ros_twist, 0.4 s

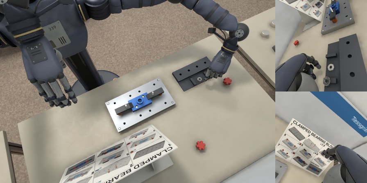R 438 54 403, 0 0 -100, 100 0 0, 96, tips 15 -12 123, 21 106 124, 4 106 125, -13 107 122, -28 104 102. L 425 628 42, 0 0 -100, -57 82 0, 53, tips 16 2 125, 15 -89 124, 6 -44 74, -10 -40 66, -22 -39 59. Base. Camera 722 171 825, -40 11 -91, 36 93 -5

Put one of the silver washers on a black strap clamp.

right_twist: {linear: {x: 0.000, y: 0.000, z: 0.000}, angular: {x: 0.00, y: 0.00, z: 0.00}}
right_gripper: {position: 0.096}
right_thumb: {thumb_x: 0.000, thumb_y: 0.000, thumb_z: 0.000}
right_index: {index_x: 0.000, index_y: 0.000, index_z: 0.000}
right_middle: {middle_x: 0.000, middle_y: 0.000, middle_z: 0.000}
right_ring: {ring_x: 0.000, ring_y: 0.000, ring_z: 0.000}
right_little: {little_x: 0.000, little_y: 0.000, little_z: 0.000}
left_twist: {linear: {x: 0.000, y: 0.001, z: -0.023}, angular: {x: 0.00, y: 0.00, z: 0.00}}
left_gripper: {position: 0.028}
left_thumb: {thumb_x: 0.000, thumb_y: -0.037, thumb_z: -0.045}
left_index: {index_x: 0.003, index_y: 0.041, index_z: -0.032}
left_middle: {middle_x: 0.000, middle_y: 0.000, middle_z: 0.000}
left_ring: {ring_x: 0.000, ring_y: 0.000, ring_z: 0.000}
left_little: {little_x: 0.000, little_y: 0.000, little_z: 0.000}
cmd_vel: {linear: {x: 0.000, y: 0.000}, angular: {z: 0.000}}
